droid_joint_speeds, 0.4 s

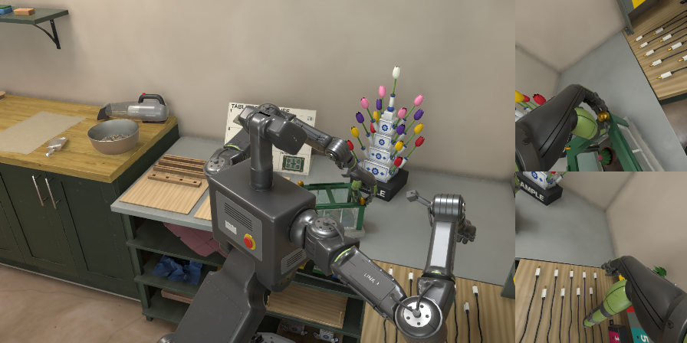R joints 89 105 -61 127 -88 78 -156, 334 -419 254, 0 0 -100, 100 0 0, 96, tips 15 -12 123, 21 106 124, 4 106 125, -13 107 122, -28 104 102. L joints 105 20 -100 105 74 -54 49, 456 -62 166, 1 1 -100, -71 71 0, 17, tips 15 -31 124, 24 -63 126, 6 -63 125, -10 -40 60, -21 -40 55. Torso joints 367. Base. Camera -652 -740 1065, 57 63 -53, 74 -67 -1

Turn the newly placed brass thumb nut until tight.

[0.00, 0.00, 0.00, 0.00, 0.00, -0.01, 0.00, 0.00, 0.000, 0.000, 0.000, 0.000, 0.000, 0.000, 0.000, 0.000, 0.000, 0.000, 0.000, 0.000, 0.000, 0.000, 0.000, -0.30, 0.05, 0.29, -0.49, 1.17, 0.03, -2.42, 0.97, 0.000, 0.000, 0.000, 0.000, 0.000, 0.000, 0.000, 0.000, 0.000, 0.000, 0.000, 0.000, 0.000, 0.000, 0.000, 0.002, 0.000, 0.000, 0.000]
